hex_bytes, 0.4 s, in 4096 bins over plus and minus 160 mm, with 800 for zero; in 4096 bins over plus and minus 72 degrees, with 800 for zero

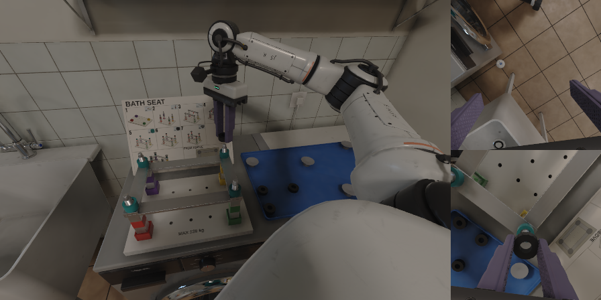R -4 293 464, 0 100 0, -65 0 76, 33. L -404 235 -28, 0 100 0, -27 0 -96, 128. Base. Head -46 37. Camera 521, 0 60 80, 100 0 0

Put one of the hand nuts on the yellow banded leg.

8017F0941800800800D14800800800800800800000800800800800800
